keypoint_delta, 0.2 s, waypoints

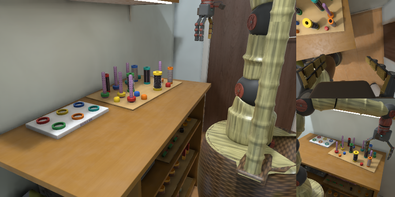R 306 125 1218, 0 100 0, 60 0 80, 132. Camera 390, 0 36 93, 100 1 0

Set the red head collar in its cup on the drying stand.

R492496501522500534472499471
